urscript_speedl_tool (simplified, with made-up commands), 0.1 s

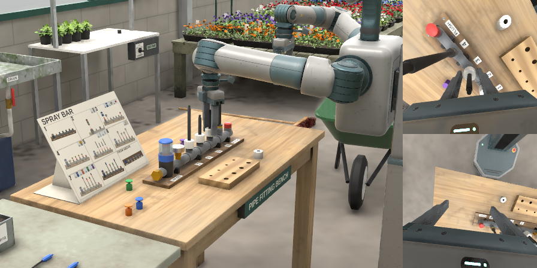R 329 573 2499, 0 100 0, -44 0 -90, 128. L 37 747 2353, 0 100 0, 50 0 -87, 48. Base. Camera 842, 0 31 95, 100 0 0

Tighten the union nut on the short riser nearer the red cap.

right: speedl(in_tool([0.000, 0.000, 0.000, 0.00, 0.00, 0.00]), a=5)
right: rq_move(0)
left: speedl(in_tool([0.000, 0.000, 0.000, 0.00, 0.00, -1.38]), a=5)
left: rq_move(159)
set_base([0.000, 0.000, 0.00])
